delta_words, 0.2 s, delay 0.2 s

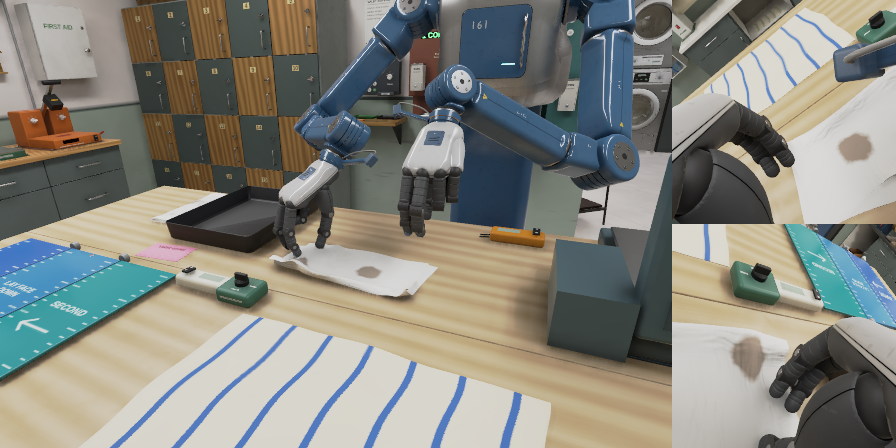R -81 395 884, -1 100 -1, -89 -1 -46, 39, tips 21 38 176, 35 101 179, 9 96 178, -14 57 94, -30 56 84. L 164 306 789, 1 100 0, 44 -1 90, 70, tips 21 -21 176, 33 -112 178, 9 -112 178, -14 -57 94, -30 -56 85. Camera 417, -1 37 93, 100 4 0

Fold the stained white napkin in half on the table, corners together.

R right 1 up 9 away 1 tipaway 0 open 7t499492501i499497500m500500500r500500500l501499501 L right 0 open 1t500500500i500500500m500499500r500500500l500500500
